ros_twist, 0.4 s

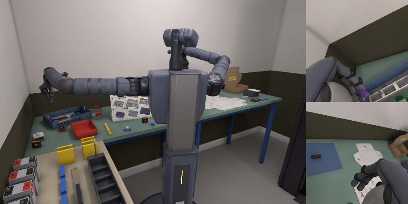R 561 -179 329, 0 1 -100, 88 -47 0, 29, tips 15 25 124, 24 69 125, 7 69 125, -10 40 66, -21 39 60. L 389 796 190, 5 2 -100, -73 -68 -5, 2, tips 15 -38 123, 24 -55 126, 6 -56 125, -10 -43 56, -22 -42 51. Base. Camera -870 237 547, 94 -12 -31, -12 -99 1

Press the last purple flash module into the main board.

right_twist: {linear: {x: 0.000, y: 0.000, z: 0.000}, angular: {x: 0.00, y: 0.00, z: 0.00}}
right_gripper: {position: 0.029}
right_thumb: {thumb_x: 0.000, thumb_y: 0.000, thumb_z: 0.000}
right_index: {index_x: 0.000, index_y: 0.000, index_z: 0.000}
right_middle: {middle_x: 0.000, middle_y: 0.000, middle_z: 0.000}
right_ring: {ring_x: 0.000, ring_y: 0.000, ring_z: 0.000}
right_little: {little_x: 0.000, little_y: 0.000, little_z: 0.000}
left_twist: {linear: {x: -0.001, y: 0.003, z: -0.198}, angular: {x: 0.00, y: 0.00, z: 0.00}}
left_gripper: {position: 0.000}
left_thumb: {thumb_x: 0.000, thumb_y: 0.000, thumb_z: 0.000}
left_index: {index_x: 0.000, index_y: 0.000, index_z: 0.000}
left_middle: {middle_x: 0.000, middle_y: 0.000, middle_z: 0.000}
left_ring: {ring_x: 0.000, ring_y: 0.000, ring_z: 0.000}
left_little: {little_x: 0.000, little_y: 0.000, little_z: 0.000}
cmd_vel: {linear: {x: 0.000, y: 0.000}, angular: {z: 0.000}}
